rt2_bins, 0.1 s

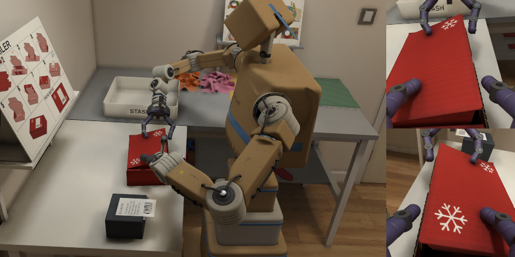R 381 -55 897, -1 89 -46, 100 5 8, 74, tips 0 -46 146, 0 45 147. L 375 86 897, 9 -88 -46, -100 -6 -7, 75, tips 0 46 146, 0 -45 147. Base. Camera 352 1181 1680, -7 -85 -52, -100 5 6

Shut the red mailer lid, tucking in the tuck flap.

0 126 128 127 128 133 128 112 128 128 128 128 128 128 126 128 127 128 132 128 105 128 128 128 128 128 128 128 128 128
